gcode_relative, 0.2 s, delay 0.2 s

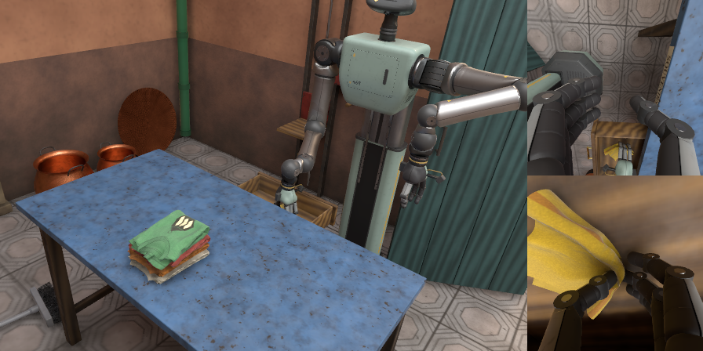R 446 -141 701, 2 -6 -100, 15 99 -6, 0, tips 0 -6 143, 23 24 147, 0 12 147, -23 21 147. L 379 329 963, -1 1 -100, 100 -2 -1, 36, tips 0 28 145, 23 -26 146, 0 -26 147, -23 -26 146. Base. Camera 1685 686 1716, -70 -53 -48, -63 77 6

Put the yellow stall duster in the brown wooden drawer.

T1 G91 G1 X-0.1 Y-1.2 Z6.7 A0.5 B-0.4 C0.0 S0.0
T1 M100 (index) 0.0 1.1 -1.1
T2 G91 G1 X0.0 Y0.0 Z0.0 A0.0 B0.0 C0.0 S36.1
